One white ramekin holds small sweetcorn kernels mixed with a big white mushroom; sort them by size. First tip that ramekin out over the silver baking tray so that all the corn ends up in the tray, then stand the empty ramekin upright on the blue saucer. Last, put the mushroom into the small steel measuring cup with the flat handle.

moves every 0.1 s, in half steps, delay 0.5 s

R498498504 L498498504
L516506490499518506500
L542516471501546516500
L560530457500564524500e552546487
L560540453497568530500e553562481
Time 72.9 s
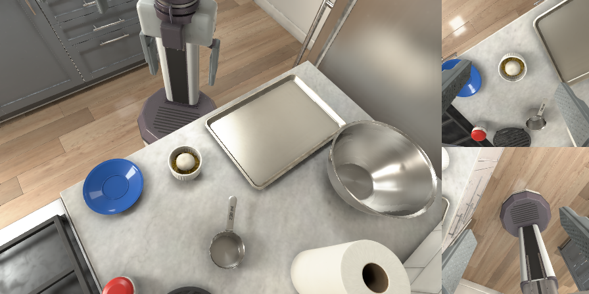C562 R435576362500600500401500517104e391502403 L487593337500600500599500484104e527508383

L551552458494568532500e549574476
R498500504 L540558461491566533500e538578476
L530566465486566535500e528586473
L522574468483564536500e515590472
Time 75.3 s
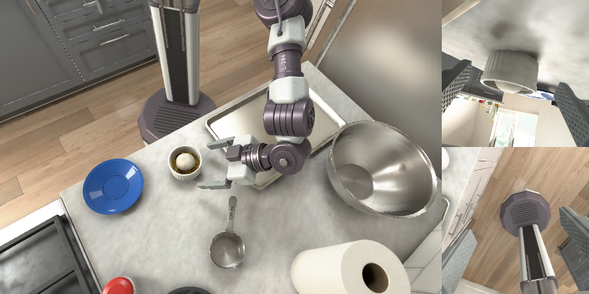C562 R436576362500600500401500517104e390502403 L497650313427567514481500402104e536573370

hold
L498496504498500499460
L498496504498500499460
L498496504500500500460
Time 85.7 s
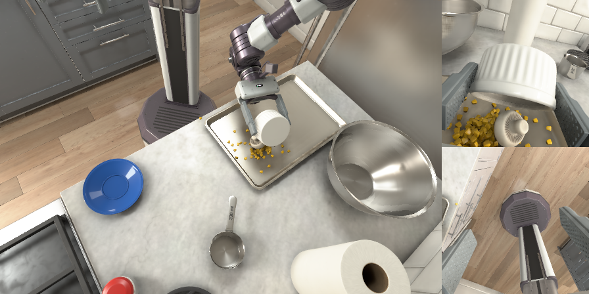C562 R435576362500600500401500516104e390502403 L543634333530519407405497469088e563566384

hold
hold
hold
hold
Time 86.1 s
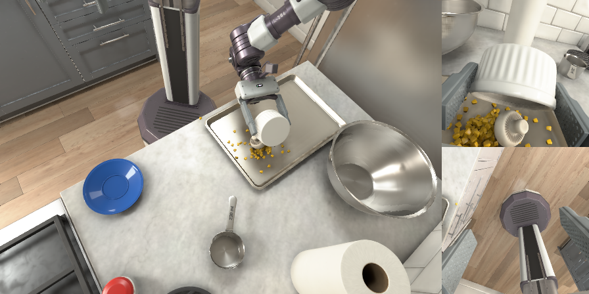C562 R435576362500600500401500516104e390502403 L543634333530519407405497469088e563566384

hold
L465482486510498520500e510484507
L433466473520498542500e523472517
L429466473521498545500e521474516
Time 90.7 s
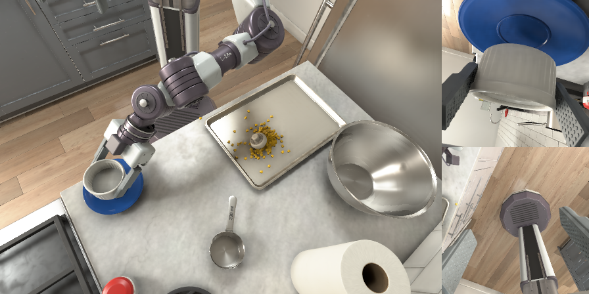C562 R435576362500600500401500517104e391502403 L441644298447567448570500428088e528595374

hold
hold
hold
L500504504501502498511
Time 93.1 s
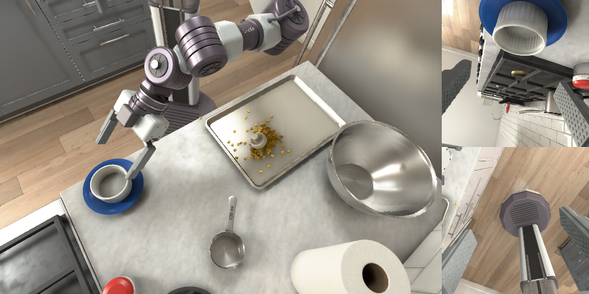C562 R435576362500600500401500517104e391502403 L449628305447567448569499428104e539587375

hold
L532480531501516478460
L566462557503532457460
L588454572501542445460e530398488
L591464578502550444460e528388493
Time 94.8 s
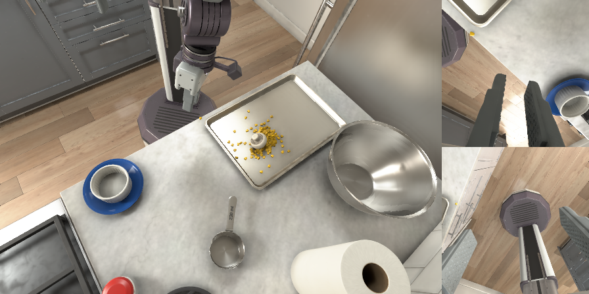C562 R435576362500600500401500516104e391502403 L491626342488599489461486409020e549540377

L497498505
hold
hold
hold
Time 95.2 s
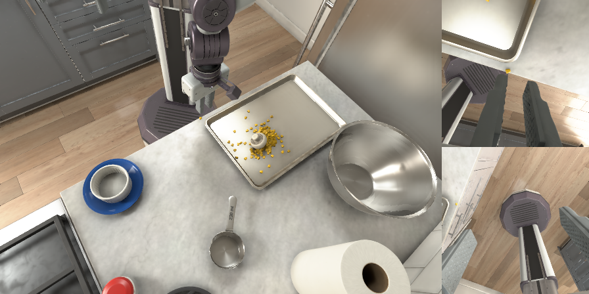C562 R435576362500600500401500517104e391502403 L499643352499600500421500438020e548545376

hold
hold
hold
hold
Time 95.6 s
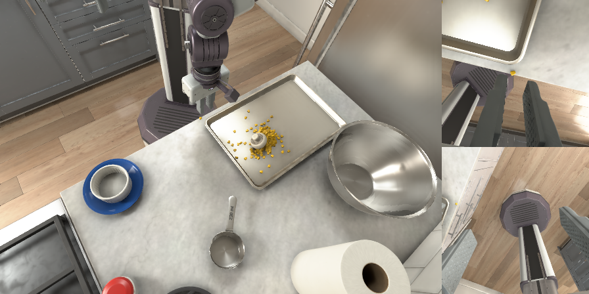C562 R435576362500600500401500516104e390502403 L499644353500600500419500441020e547546375

hold
hold
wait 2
L493536510500500500497
L487570518
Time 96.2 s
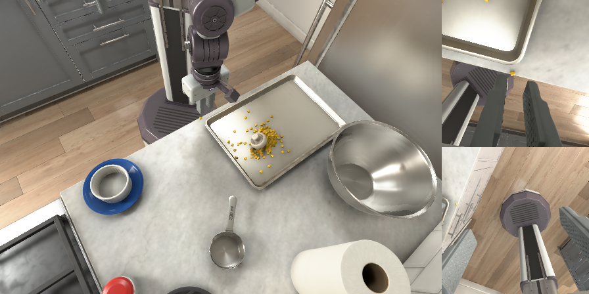C562 R435576362500600500401500517104e391502403 L499644352500600501419500441020e547546375

L488584521e481548484
L488570516498500499500e477544487
L490550513e485532491
L493532510498500499490
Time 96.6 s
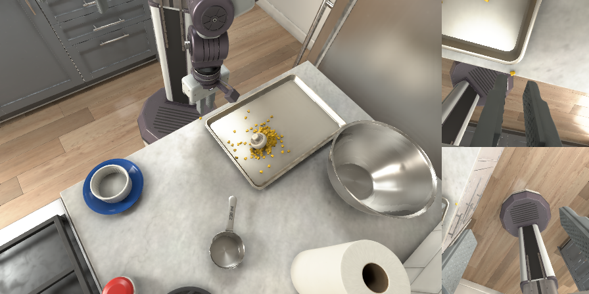C562 R435576362500600500401500517104e391502403 L499644352500600501419500441020e547546375

L497512505
L498504504
L499500502
hold
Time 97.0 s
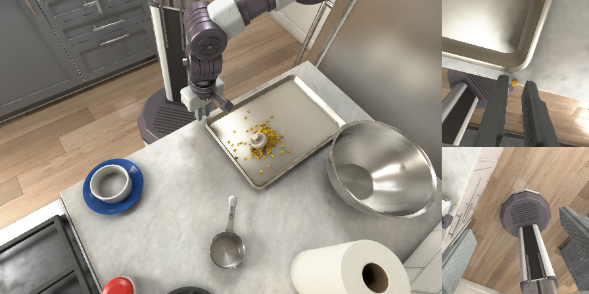C562 R435576362500600500401500517104e390502403 L496659355500600501419500441017e544555372

hold
hold
hold
hold
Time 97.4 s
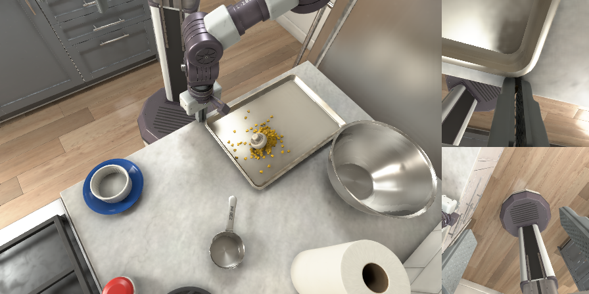C562 R435576362500600500401500516104e391502403 L496664356500600500419500441005e543558372

L498460504
L502424501500498500500
L526420492500490500500
L557440482500480500500
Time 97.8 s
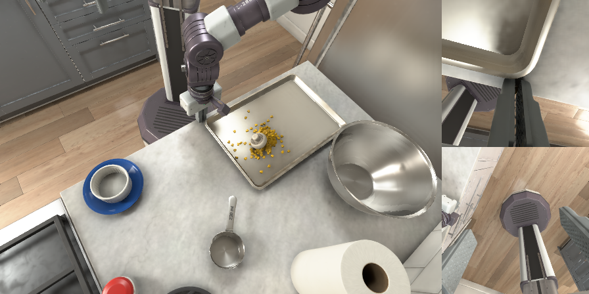C562 R435576362500600500401500516104e391502403 L496664356500600500419500441005e543558372

L576468474502472501500
L584494471502470501500
L581524474500472500500
L570540478498474499500e524520516
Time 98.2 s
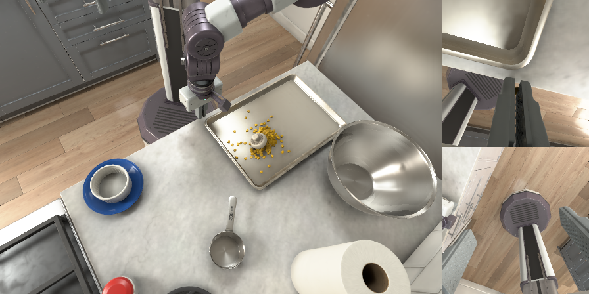C562 R435576362500600500401500516104e391502403 L496657356500600500420500440005e545554373

L540528486498484499500e510512507
L513508495
R496498505
hold
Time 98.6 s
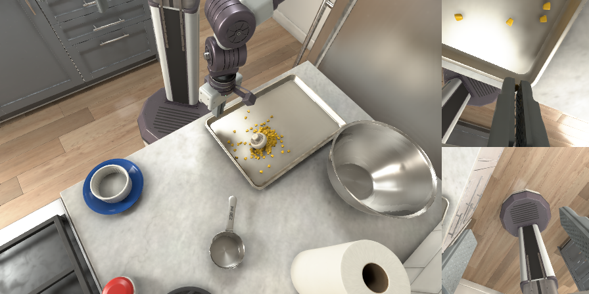C562 R435576362500600500401500516104e391502403 L508649352499600500429500429005e555550379

hold
hold
hold
hold
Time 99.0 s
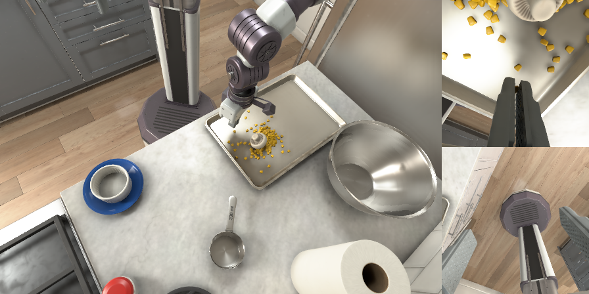C562 R436576362500600500401500516104e391502404 L520655347499600500441500419005e560553382

hold
hold
L495518506
L492538507501500498500
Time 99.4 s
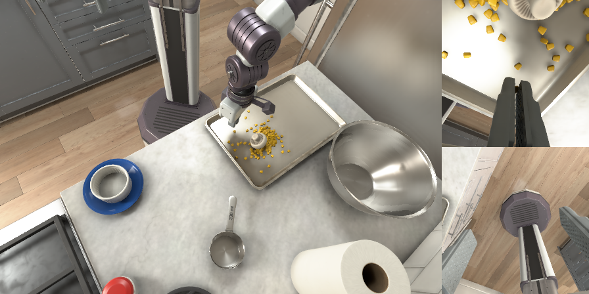C562 R435576362500600500401500517104e391502404 L520655347499600500441499420005e560553382

L492538507
L496524505500500500513
hold
L498500504
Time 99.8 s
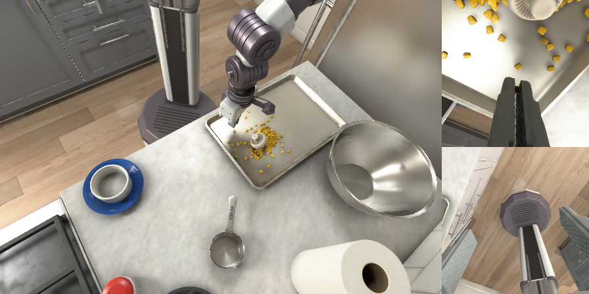C562 R435576362500600500401500516104e391502404 L520655347499600500441500420005e560553382

hold
hold
hold
hold
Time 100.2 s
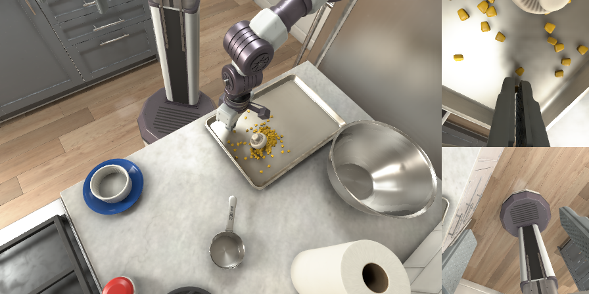C562 R435576362500600500401500517104e391502404 L519661348500600501441501420005e558557380

hold
hold
hold
hold
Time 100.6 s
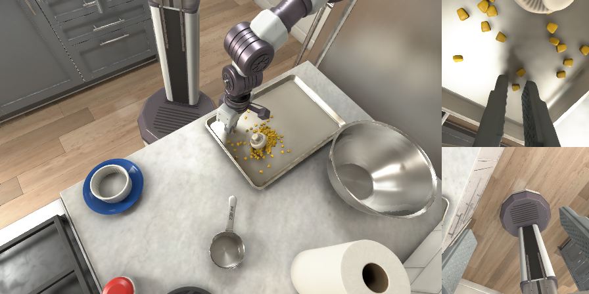C562 R435576362500600500401500516104e391502404 L519662348500600500441500420018e558557381

L511452494497490488520
L526408483491478476500
L537386473487470467500e465426486
L548394469483466461500e445416481
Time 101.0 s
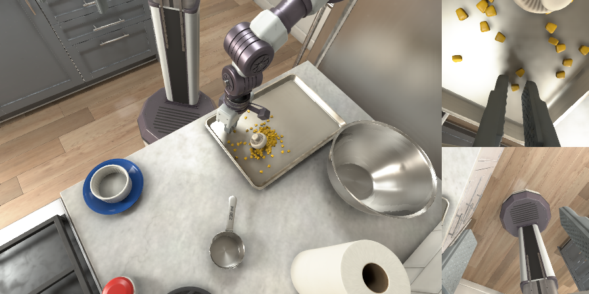C562 R435576362500600500401500517104e391502404 L519662348500600500441500420018e558557381

L561412460478464457500e430424476
L565432455477462456500e426444474
L545462470485476471500e448474480
L519484489493490488500e474492490
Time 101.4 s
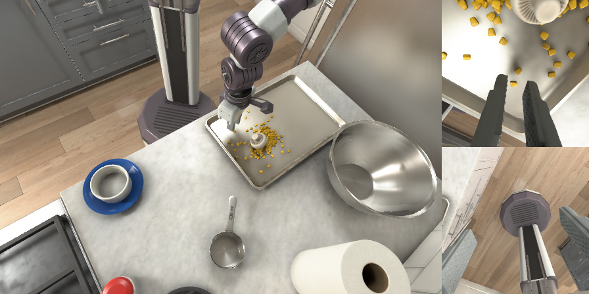C562 R436576362500600500401500516104e391502404 L521653346507600498446502416023e557552380

hold
hold
hold
L498498504
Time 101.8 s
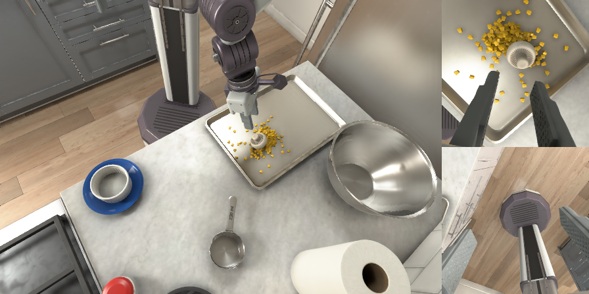C562 R435576362500600500401500517104e391502404 L533636338536593490470501405038e546537377

hold
hold
hold
hold
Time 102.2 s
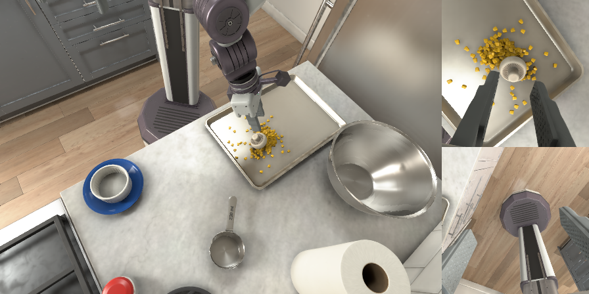C562 R436576362500600500401500516104e391502404 L535634337541590489474500403038e543536376

hold
hold
hold
hold
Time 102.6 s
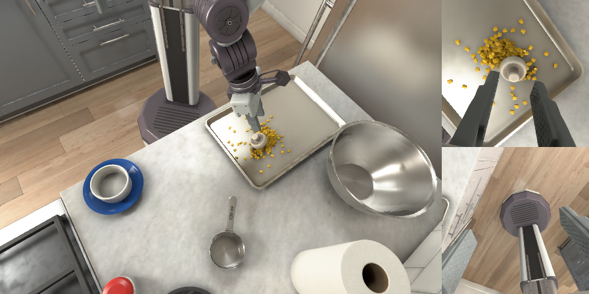C562 R435576362500600500401500517104e391502404 L535634337541590489474500403038e543536376

hold
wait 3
L503538499
L508574497
L511584496
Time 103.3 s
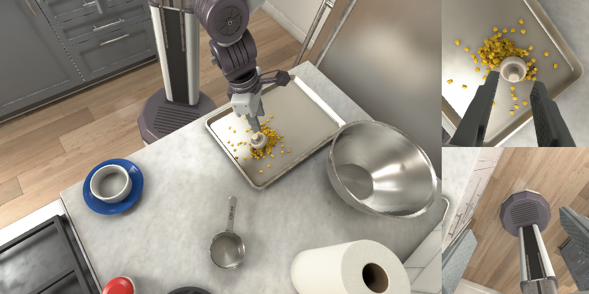C562 R435576362500600500401500516104e391502404 L535634337541590489474500403038e543536376

L510568498500500500500
L506546501
L503528504
L499510502
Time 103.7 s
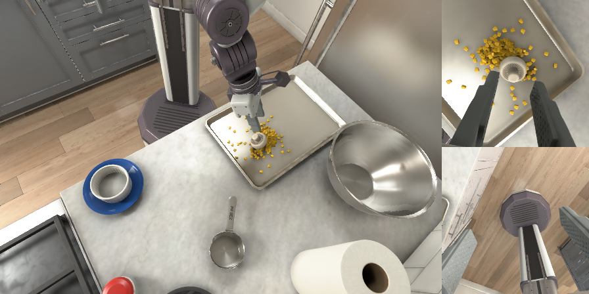C562 R435576362500600500401500517104e391502404 L536636336541590488474499403038e543537375

L498502504
hold
L499498502500500500478
hold
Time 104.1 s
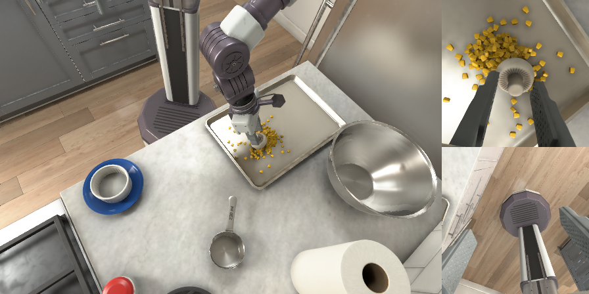C562 R436576362500600500401500516104e391502404 L538652336541590489474500403038e542548373

hold
hold
hold
hold
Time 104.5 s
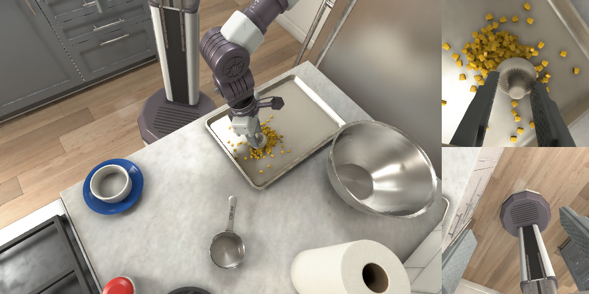C562 R435576362500600500401500517104e391502404 L538653336541590489474500403038e542549372

hold
hold
L498464504
L498432504e501458507
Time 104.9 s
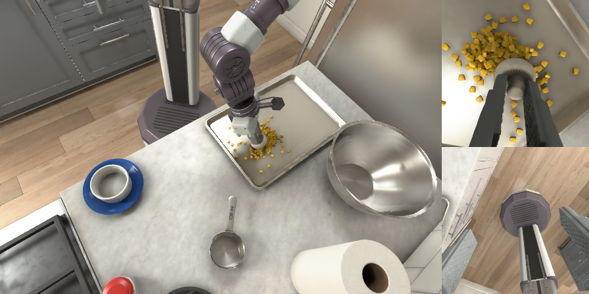C562 R435576362500600500401500517104e391502404 L538653335541590489474500403021e542549372

L496414503e501444512
L498420504
L498448504
L499480502
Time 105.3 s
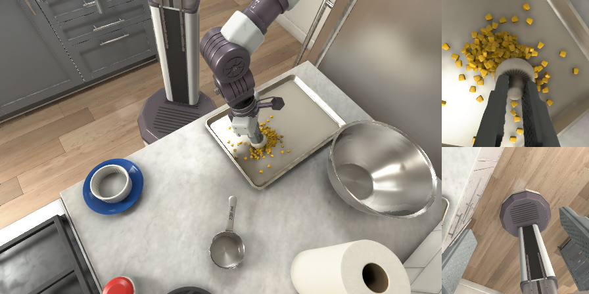C562 R435576362500600500401500517104e391502404 L538653335541590489474500403017e542549372

L499498502
hold
hold
L491488454498522495500
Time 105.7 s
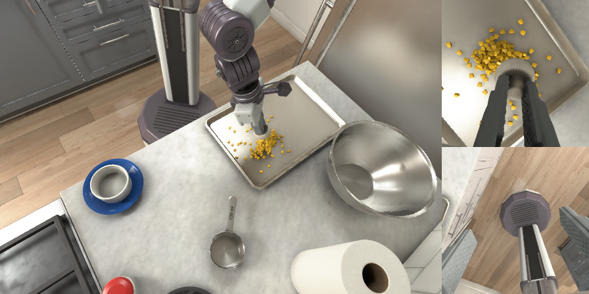C562 R435576362500600500401500516104e391502404 L538639335541590489474500403017e544539375

L485480405498546490500
L477480379494556489500
L473484375492558489500e465518481
L468488375492558489500e477538483
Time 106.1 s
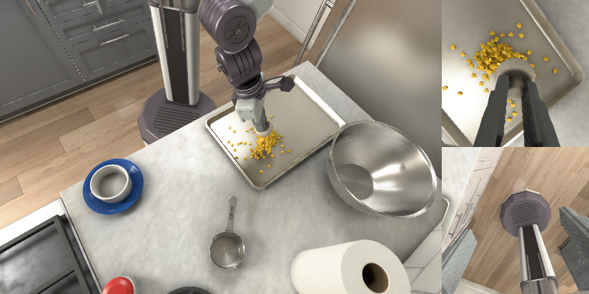C562 R435576362500600500401500517104e391502404 L538636335541590489474500403017e544537376

L465492377491558491500e484554482
L461498380488558492500e487554485
L458502383488558492500e475546484
L451506384487558494500e468548483
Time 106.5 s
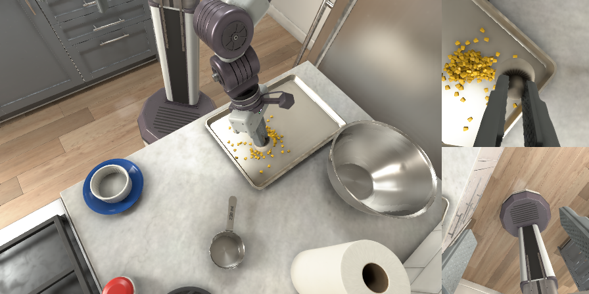C562 R435576362500600500401500516104e391502404 L536634323542589480455501411017e538538373

L446510384486558496500e460556481
L445516390486554498500e446564479
L446516399487550499500e429576482
L462508436490534498500e441560490
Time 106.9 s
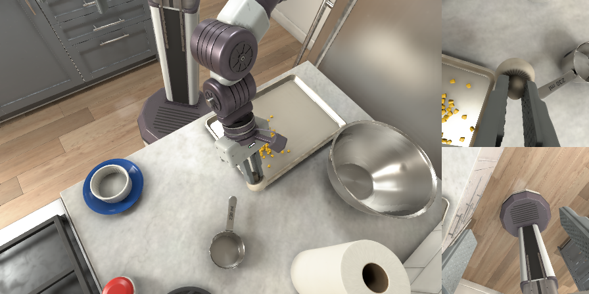C562 R436576362500600500401500516104e391502404 L529633293533584457420501440017e535546370

L481502475494516499500
hold
hold
hold
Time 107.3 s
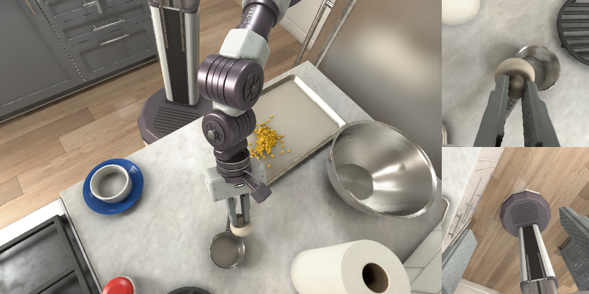C562 R435576362500600500401500516104e391502404 L520635272518580443404501470017e527556366

hold
L499532502
L500560500
L498560504
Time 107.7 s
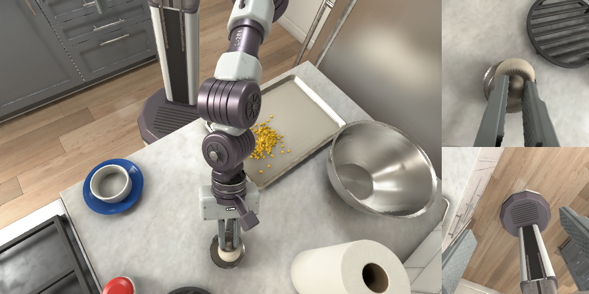C562 R435576362500600500401500516104e391502403 L514638260507577437401501490017e520563365

L498532504498502499500
L498510508
L499500511
hold
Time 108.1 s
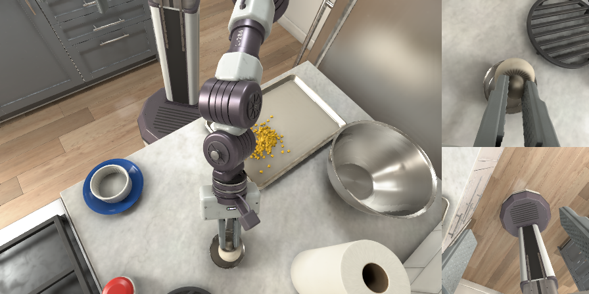C562 R436576362500600500401500516104e391502403 L514638260507577436401500490017e519564365

hold
hold
hold
hold
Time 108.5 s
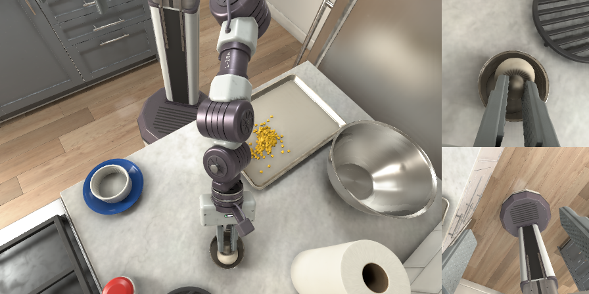C562 R435576362500600500401500517104e391502404 L514649259507577436400501490017e514573365

L499494511
hold
hold
hold
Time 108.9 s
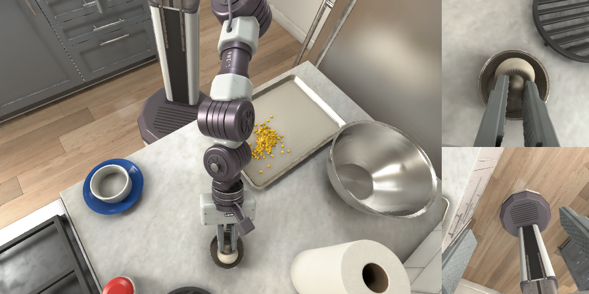C562 R435576362500600500401500516104e391502404 L514649260507577436400501490017e515573365

hold
L498498510500500500507
hold
hold
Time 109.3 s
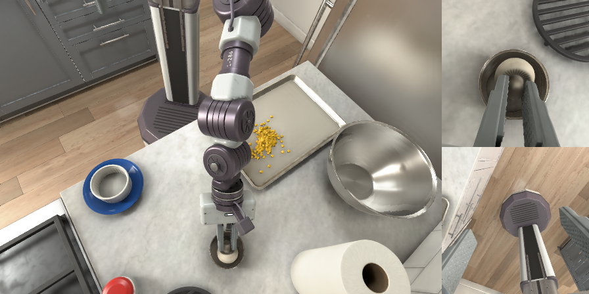C562 R435576362500600500401500516104e391502404 L514649260507577436400501490017e516572365

hold
L498490508
L498456510
L497416516500498500540
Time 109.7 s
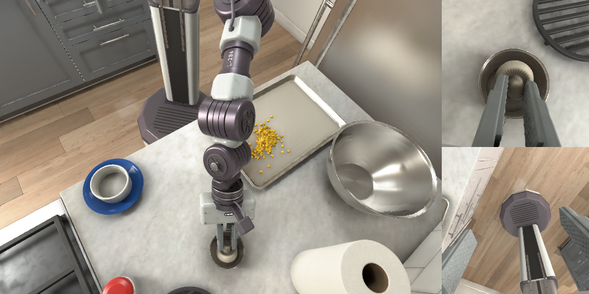C562 R435576362500600500401500516104e391502404 L514649260507577436400501490022e516572365

L499396526500498500540
L497396534500500500540
L497400539500500500540
L496408538500500500540
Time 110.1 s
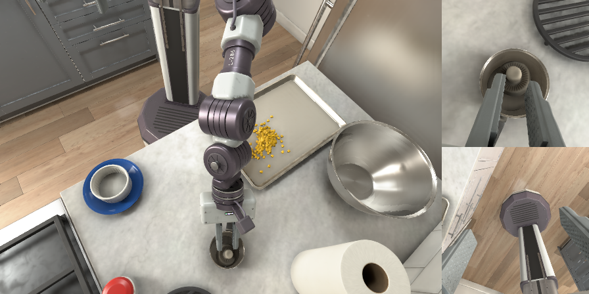C562 R435576362500600500401500516104e391502404 L514649260507577436400500490024e517571365

L496442527502500501540
L496478514502500501540
L498498504502500501538
L499498502500500500500
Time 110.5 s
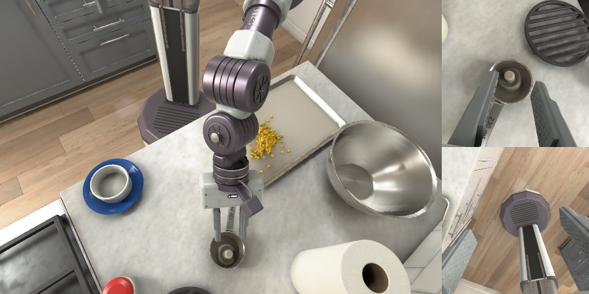C562 R436576362500600500401500516104e391502404 L514628265507576436401500490044e528556367

hold
hold
hold
hold
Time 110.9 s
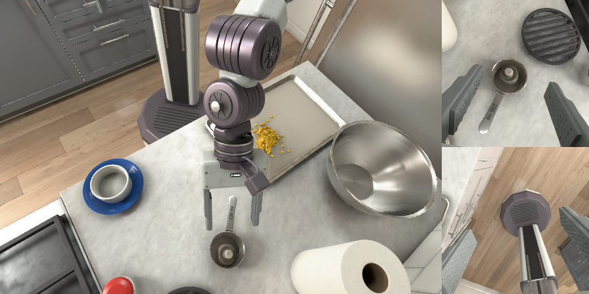C562 R435576362500600500401500517104e391502403 L513618269506577436401500490080e534547369

hold
hold
hold
hold
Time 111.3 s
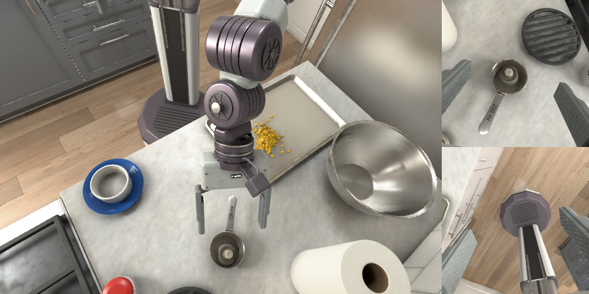C562 R435576362500600500401500516104e391502403 L514618269506577436401500490104e534547369

hold
hold
hold
hold
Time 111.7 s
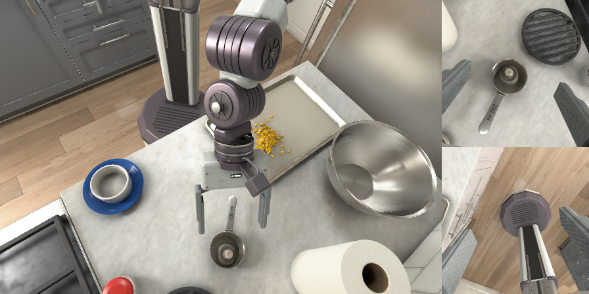C562 R435576362500600500401500517104e391502404 L513618269506577436401500490104e534547369

hold
hold
hold
hold
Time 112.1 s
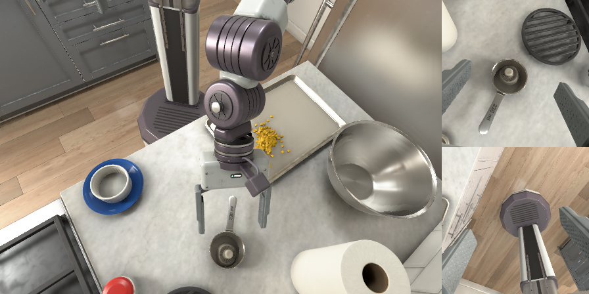C562 R435576362500600500401500516104e391502403 L513618269506577436401500490104e534547369

hold
hold
